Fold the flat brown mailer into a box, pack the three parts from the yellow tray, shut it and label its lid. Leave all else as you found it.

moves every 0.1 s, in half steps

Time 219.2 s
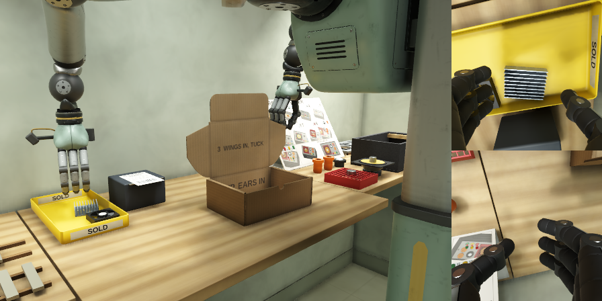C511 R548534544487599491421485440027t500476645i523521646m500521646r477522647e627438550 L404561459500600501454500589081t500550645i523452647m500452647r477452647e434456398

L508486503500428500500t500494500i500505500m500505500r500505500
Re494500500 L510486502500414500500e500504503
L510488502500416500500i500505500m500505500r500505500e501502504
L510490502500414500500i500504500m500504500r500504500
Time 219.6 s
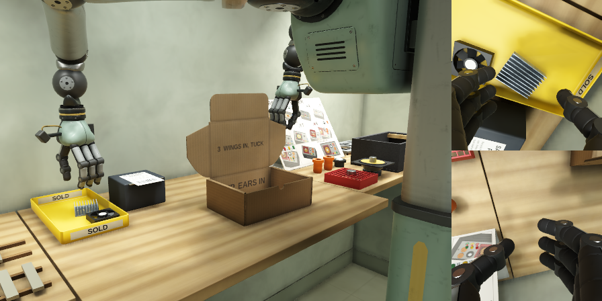C511 R548534544487599491421485440027t500476645i523521646m500521646r477522647e627438550 L405559459500600500414500552071t500545645i523456647m500456647r477456647e434457397

L510494502501414499500
L513502502501414499500t500497500i500502500m500502500r500502500
L513504502500414500500t500495500i500503500m500503500r500503500
L514510503500416500500t500499500i500501500m500501500r500501500
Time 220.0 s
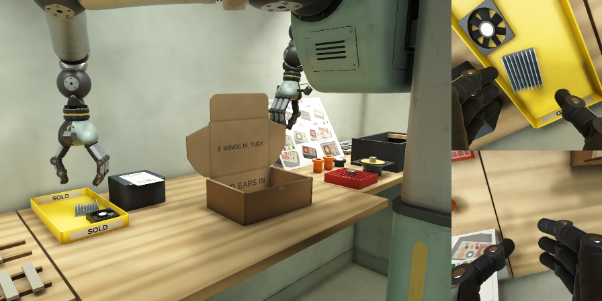C511 R548534544487599491421485440027t500476645i523521646m500521646r477522647e627438550 L407559460500600500402500482065t500542645i523460647m500460647r477460647e434460396

L513512505501420499500t500497500i500502500m500502500r500502500
L510510502501450499500t500501500i500499500m500499500r500499500
L503502497500482500500
Lt500501500i500499500m500499500r500499500
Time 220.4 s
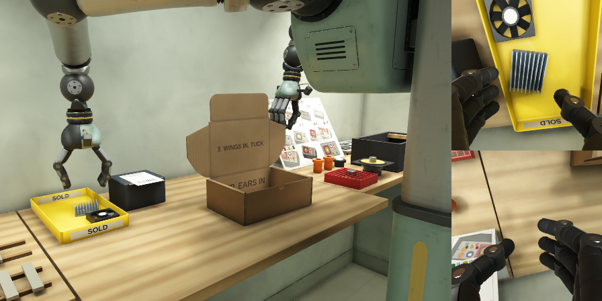C511 R548534544487599491421485440027t500476645i523521646m500521646r477522647e627438550 L409561461500600500411500454065t500542645i523460647m500460647r477460647e434463396

hold
L501498499500506500500t500502500i500498500m500498500r500498500
L500492497500536500500t500505500i500495500m500495500r500495500
L497486497500568500500t500508500i500492500m500492500r500492500e498480510
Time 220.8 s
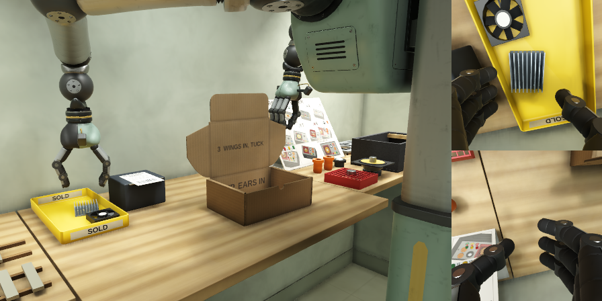C511 R548534544487599491421485440027t500476645i523521646m500521646r477522647e627438550 L408560461500600500404500471070t500544645i523457647m500457647r477457647e434463396

L493486495499582501500m500494500r500494500
L493488495499584501500i500496500
L493492495500584500500
L494496497500586500500
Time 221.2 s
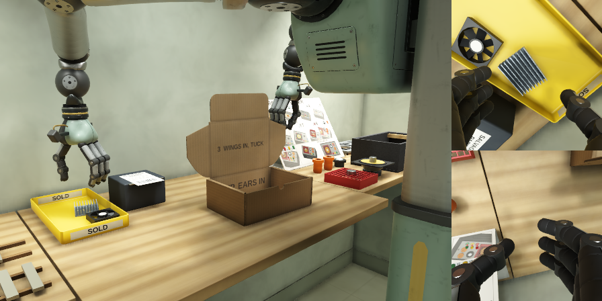C511 R548534544487599491421484440027t500476645i523521646m500521646r477522647e627438550 L406558460500600500406500533080t500550645i523452647m500452647r477452647e434459397

L493500495500586500500
L490502495500586500500
L490510495501586501500e501486513
L492514494500578503500e502492514
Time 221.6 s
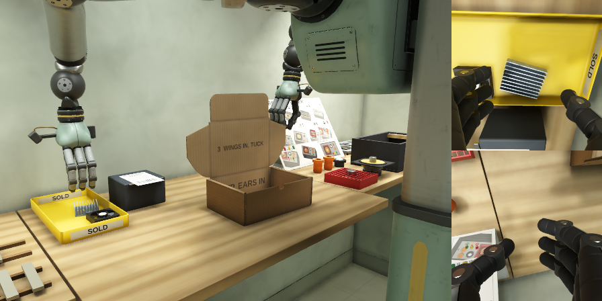C511 R548534544487599491421485440027t500476645i523521646m500521646r477522647e627438550 L404560459501600500438500579080t500550645i523452647m500452647r477452647e434456398

L496508496499548501500e499498514
L500502497500518500500
hold
hold
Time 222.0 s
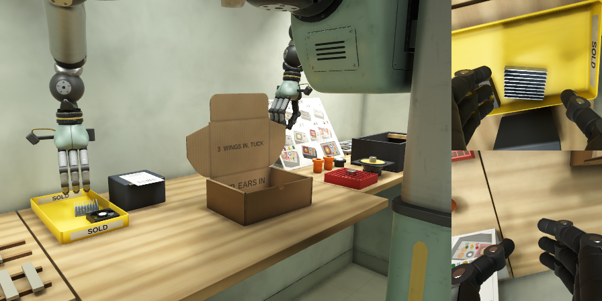C511 R548534544487599491421484440027t500476645i523521646m500521646r477522647e627438550 L404561459500600500457500590080t500550645i523452647m500452647r477452647e434456399

L506490500500464500500t500497500i500502500m500502500r500502500
L507486502500430500500i500501500m500501500r500501500
L510486502500416500500t500490500i500504500m500504500r500504500
L510490502500416500500t500498500i500502500m500502500r500502500
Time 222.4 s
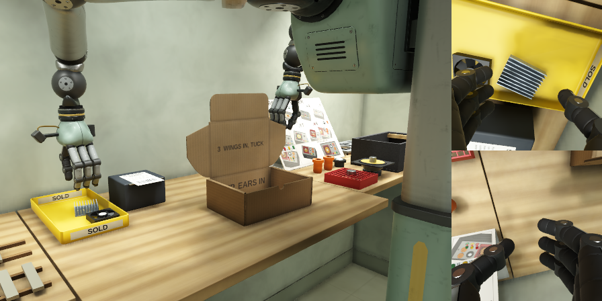C511 R548534544487599491421485440027t500476645i523521646m500521646r477522647e627438550 L405559459500600500424500565076t500547645i523453647m500453647r477453647e434457398

L510492502501418499500t500495500i500503500m500504500r500504500
L510496502501418499500t500503500i500501500m500501500r500501500
L513500502500416500500
L514504503500416500500m500499500r500499500
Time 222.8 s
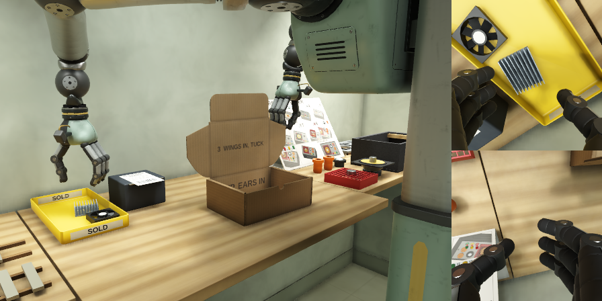C511 R548534544487599491421485440027t500476645i523521646m500521646r477522647e627438550 L406559460500600500400500508072t500545645i523455647m500456647r477456647e434460397

L514510503500418500500e501512510
Re497508503 L513512502500422500500
L508508503500450500500
L504502502500482500500
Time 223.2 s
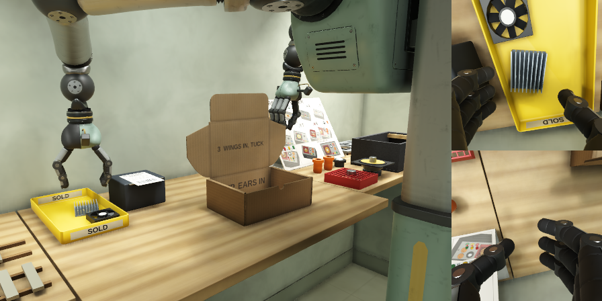C511 R548534544487599491421485440027t500476645i523521646m500521646r477522647e628439550 L409561461500600500410500457074t500547645i523455647m500455647r477455647e434463397

hold
L503498497
L502498496500506500500t500502500i500498500m500498500r500498500
L499492496500536500500t500503500i500496500m500496500r500496500
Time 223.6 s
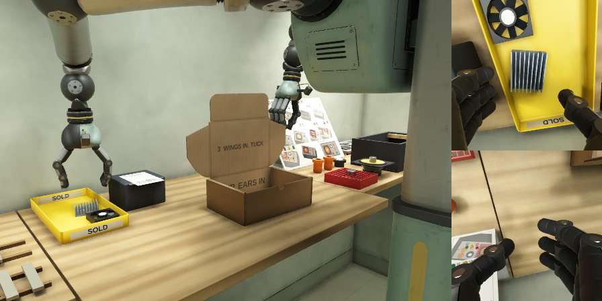C511 R548534544487599491421485440027t500476645i523521646m500521646r477522647e628439550 L409561461500600500408500461075t500547645i523454647m500455647r477455647e434463397

L494488497500566500500t500503500
L494486497500580500500i500498500
L494488497500584500500
L495492494500584500500e500482508
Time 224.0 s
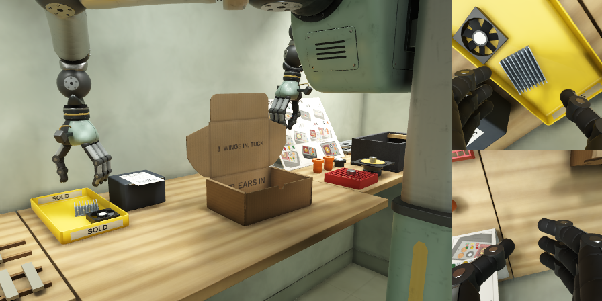C511 R548534544487599491421485440027t500476645i523521646m500521646r477522647e628439550 L407559460500600500402500520080t500549645i523452647m500452647r477452647e434460397

L493494495500584500500
L493498495501582501500
L493504495501582501500
L492510494499582501500
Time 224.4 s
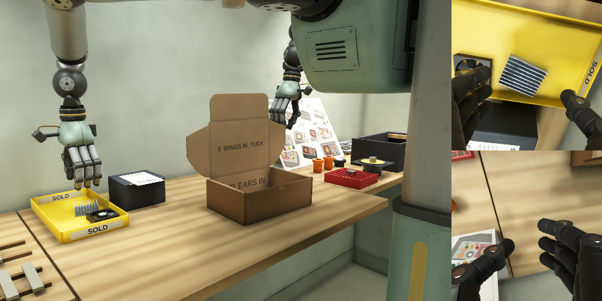C511 R548534544487599491421485440027t500476645i523521646m500521646r477522647e628439550 L405559460500600500427500568080t500549645i523452647m500452647r477452647e434457397

L490512495499576501500
L494508497500550500500
hold
L503498497
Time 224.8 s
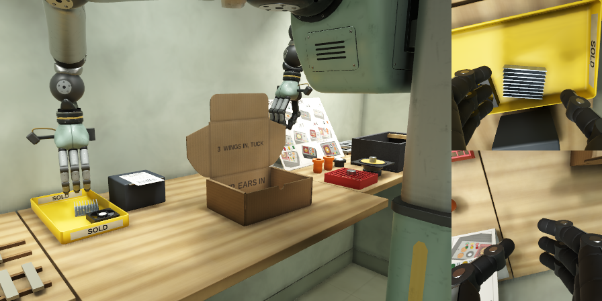C511 R548534544487599491421485440027t500476645i523521646m500521646r477522647e628439550 L404561459500600500456500590080t500549645i523452647m500452647r477452647e434457399

hold
L503498497500494500500t500498500i500502500m500502500r500502500
L506492500500466500500t500494500i500505500m500505500r500505500
L507488502500434500500t500495500
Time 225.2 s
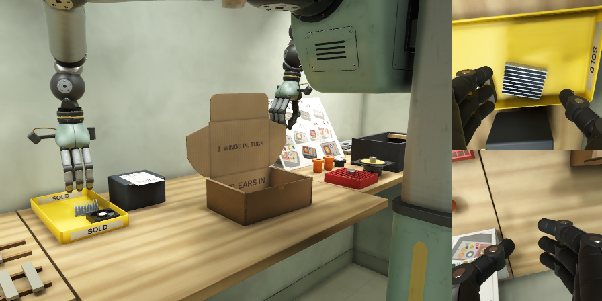C511 R548534544487599491421485440027t500476645i523521646m500521646r477522647e628439550 L404560459500600500441500581075t500547645i523455647m500454647r477454647e434457398

L510486502500418500500i500505500m500505500r500505500e500500503
L511488501500418500500i500504500m500504500r500504500
L510490502500416500500
L510496502500416500500t500497500m500502500r500502500
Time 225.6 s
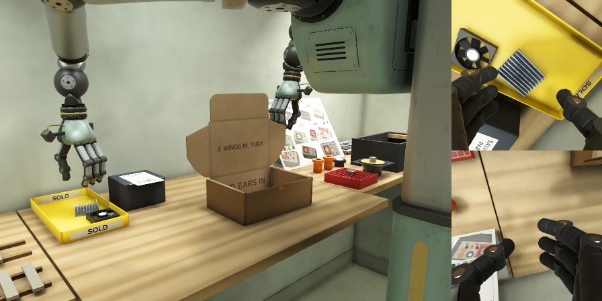C511 R548534544487599491421485440027t500476645i523521646m500521646r477522647e628439550 L406558460500600500405500531069t500545645i523459647m500459647r477459647e434458397

L510500502500416500500t500495500i500503500m500503500r500503500
L513504502501416499500t500499500i500501500m500501500r500501500
L513510502501418499500t500498500i500502500m500502500r500502500
L513514502500422500500t500500499i500499500m500499500r500499500
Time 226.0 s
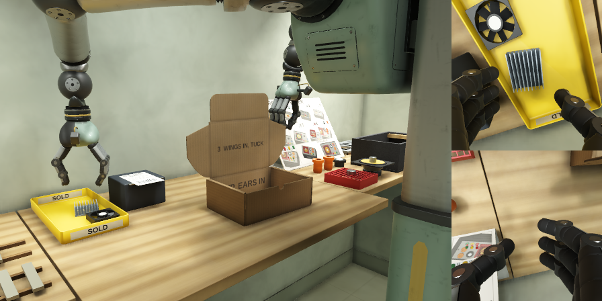C511 R548534544487599491421485440027t500476645i523521646m500521646r477522647e628439550 L408560461500600500403500477065t500542645i523460647m500460647r477460647e434462396

L508510500500452500500
L504502499500484500500i500499500m500499500r500499500
hold
hold
Lt500500501
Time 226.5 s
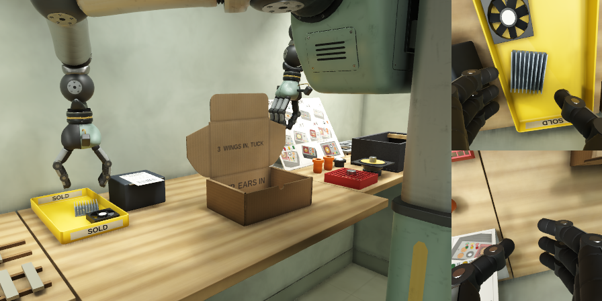C511 R548534544487599491421485440027t500476645i523521646m500521646r477522647e628439550 L409561461500600500410500457065t500542644i523460647m500460647r477460647e434463397

L501496499500506500500t500502501i500498500m500498500r500498500
L499492499500534500500t500505500i500495500m500495500r500495500
L494488497500566500500t500508500i500492500m500492500r500492500e503482506
L493486495501580501500e498480504
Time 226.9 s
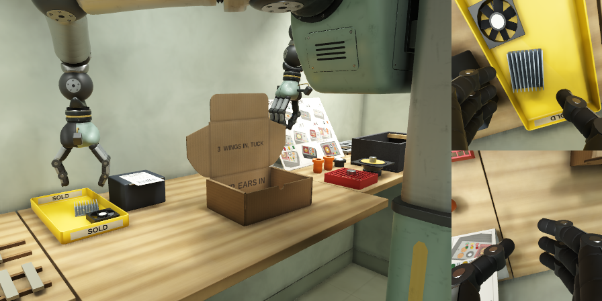C511 R548534544487599491421485440027t500476645i523521646m500521646r477522647e628439550 L408560461500600500402500481073t500546645i523456647m500455647r477455647e434461397

L494488497501584501500e500482506
L495492494499584501500
L494494497499584501500
L493500495499584501500
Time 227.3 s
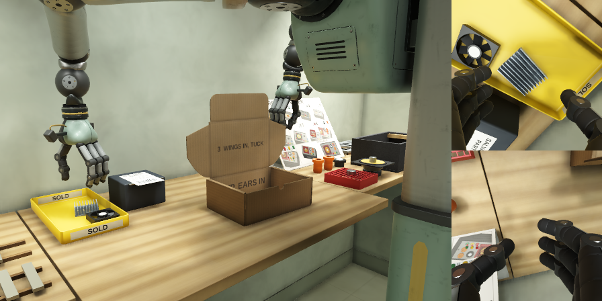C511 R548534544487599491421485440027t500476645i523521646m500521646r477522647e628439550 L406558460500600500406500535080t500550645i523452647m500452647r477452647e434458397

L492504494500584500500
L492510494500584500500
L490512495500578500500
L494508497500550500500
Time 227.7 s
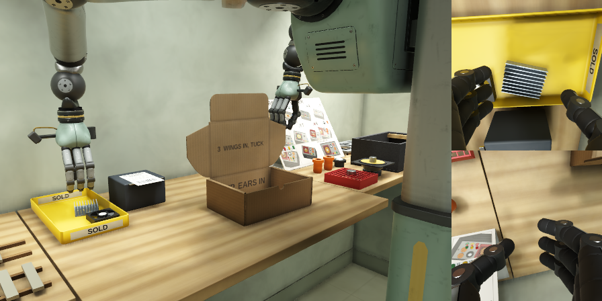C511 R548534544487599491421485440027t500476645i523521646m500521646r477522647e628439550 L404560459500600500445500583081t500550645i523452647m500452647r477452647e434457399

hold
hold
hold
L504492499501466501500t500495500i500503500m500504500r500504500
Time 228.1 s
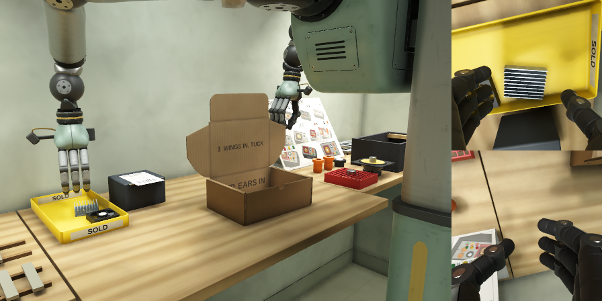C511 R548534544487599491421485440027t500476645i523521646m500521646r477522647e628439550 L404561459501600500457500590081t500550645i523452647m500452647r477452647e434457399

L508488500500430500500t500493500i500505500m500505500r500505500e500500503
L511488501500418500500t500494500m500505500r500505500
L510488502500416500500t500497500i500505500m500505500r500505500
L508492500500416500500i500504500m500504500r500504500
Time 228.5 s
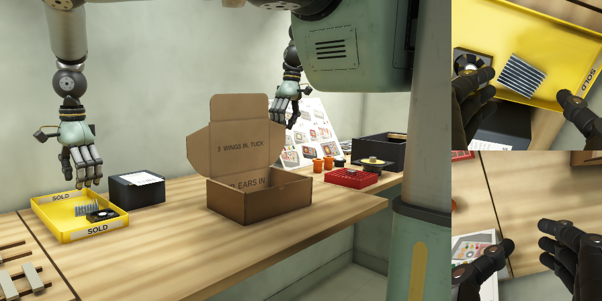C511 R548534544487599491421485440027t500476645i523521646m500521646r477522647e628439550 L405559460500600500415500553070t500544645i523456647m500457647r477457647e434458397

L510494502501416499500t500498500
L513500502501416499500t500497500i500501500
L513504502500416500500t500490500i500504500m500504500r500504500
L513510502500418500500t500499500i500501500m500501500r500501500
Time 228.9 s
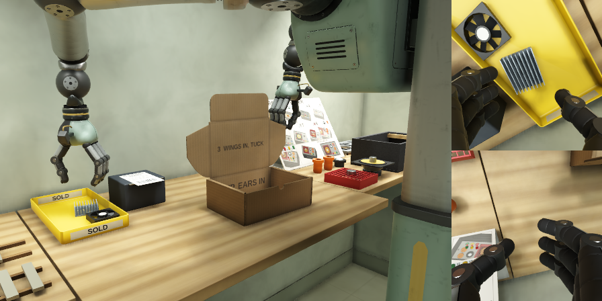C511 R548534544487599491421485440027t500476645i523521646m500521646r477522647e628439550 L407559460500600500400500493064t500542645i523459647m500460647r477460647e434461396

L513514502500422500500
L508508500500450500500m500499500r500499500
Lm500499500r500499500
hold
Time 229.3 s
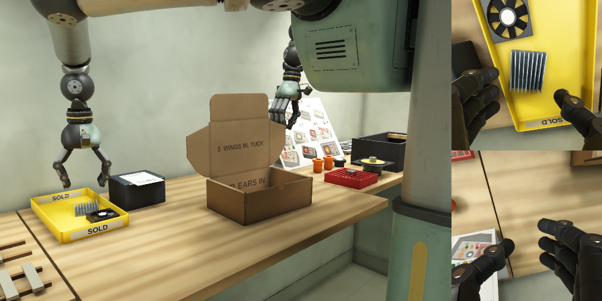C511 R548534544487599491421485440027t500476645i523521646m500521646r477522647e628439550 L409561461500600500410500457064t500542645i523460647m500460647r477460647e434463396

hold
L499494499500534500500t500503500i500497500m500496500r500496500e501486507
L494488497500568500500t500507500i500493500m500493500r500493500
L494484497500582500500t500508500i500492500m500492500r500492500
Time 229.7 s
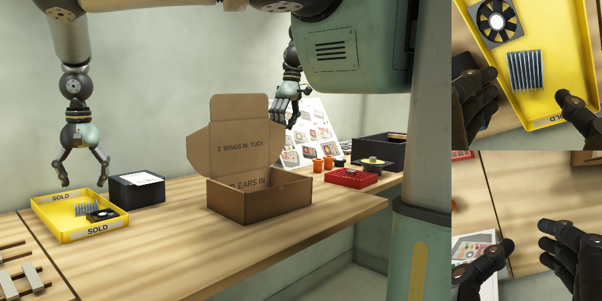C511 R548534544487599491421485440027t500476645i523521646m500521646r477522647e628439550 L408560461500600500404500473067t500543645i523459647m500458647r477458647e434461397

L496488496500582500500
L493492495500582500500
L493494495499584501500
L493500495499582501500
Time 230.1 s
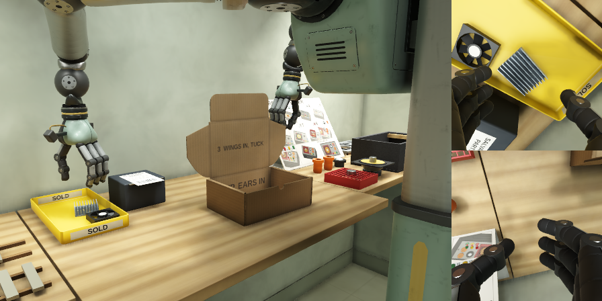C511 R548534544487599491421485440027t500476645i523521646m500521646r477522647e628439550 L406558460500600500409500541080t500550645i523452647m500452647r477452647e434458397

L492504497500584500500
L490510495500582500500e501490516
L492512494501576501500e504490513
L496506496501548501500
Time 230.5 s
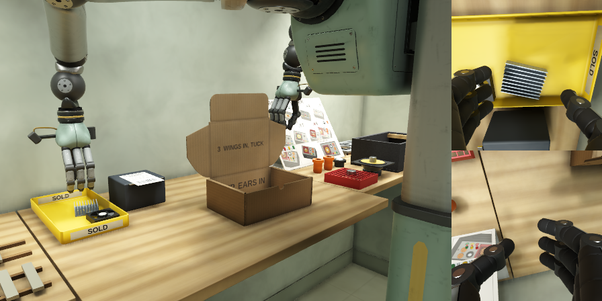C511 R548534544487599491421485440027t500476645i523521646m500521646r477522647e628440550 L404561459500600500449500586080t500550645i523452647m500452647r477452647e434456399

hold
hold
hold
L506494500500466500500t500497500i500503500m500503500r500503500
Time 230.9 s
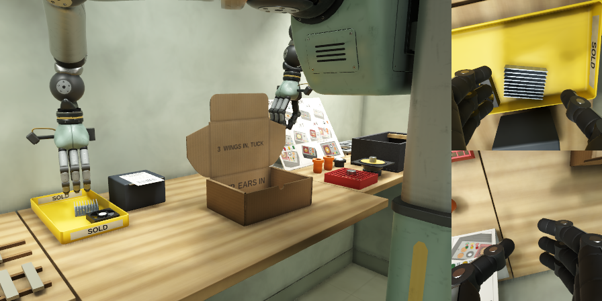C511 R548534544487599491421485440027t500476645i523521646m500521646r477522647e628440550 L404561459500600500455500589080t500550645i523452647m500452647r477452647e434456398

L508488503500432500500t500493500
L510486502500416500500t500498500i500501500m500501500r500501500
L510488502500416500500t500498500i500501500m500501500r500501500
L511492501501418499500t500492500i500505500m500505500r500505500
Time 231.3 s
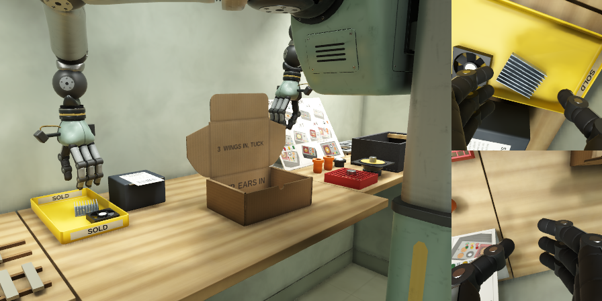C511 R548534544487599491421485440027t500476645i523521646m500521646r477522647e628440550 L405559460500600500419500558075t500546645i523454647m500454647r477454647e434458397

L510496502501418499500t500501500i500501500m500501500r500501500
L511500501500416500500t500494500i500504500m500504500r500504500
L513504502500418500500t500504500i500499500m500499500r500499500e500508508
L514510503500418500500
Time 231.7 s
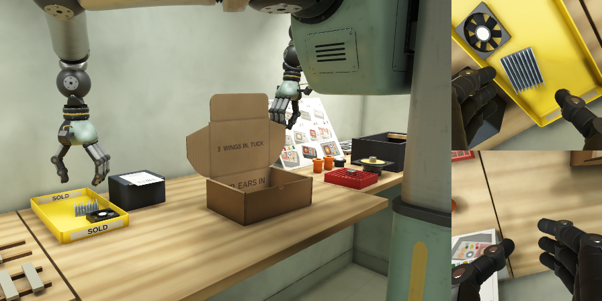C511 R548534544487599491421485440027t500476645i523521646m500521646r477522647e628439550 L407559460500600500400500493068t500543645i523457647m500457647r477457647e434461396

L513512505500422500500i500498500m500498500r500498500e501504516
L508510500501452499500e501500507
hold
L503498497500498500500
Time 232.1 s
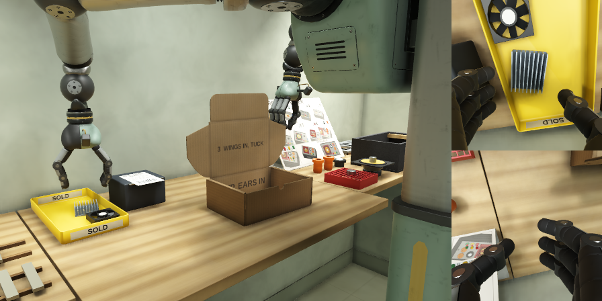C511 R548534544487599491421485440027t500476645i523521646m500521646r477522647e628439550 L409561461500600500410500457073t500546645i523456647m500455647r477455647e434461397

hold
L501498499
L501498499500506500500t500502500i500498500m500498500r500498500
L497492497500534500500t500504500i500496500m500496500r500496500
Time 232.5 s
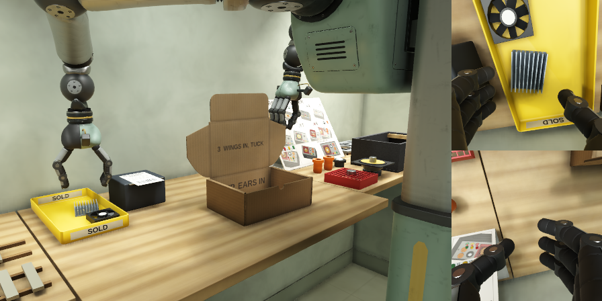C511 R548534544487599491421485440027t500476645i523521646m500521646r477522647e628439550 L409561461500600500409500458074t500547645i523455647m500455647r477455647e434461397

L494486497500566500500
L494486497500580500500
L496490496499584501500t500501500
L493492495500584503500
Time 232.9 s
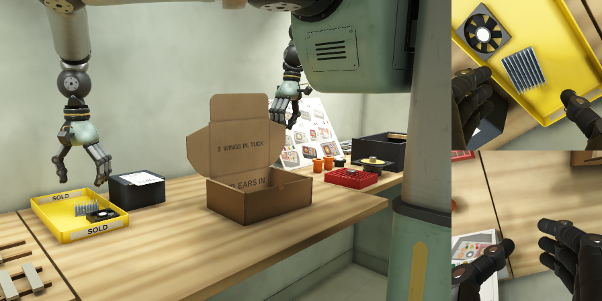C511 R548534544487599491421485440027t500476645i523521646m500521646r477522647e628439550 L407559460500600500401500512080t500550645i523452647m500452647r477452647e434458397

L493494495500584500500e498482510
L493498495500584500500e501482513
L492502497500582500500
L490510495499582501500
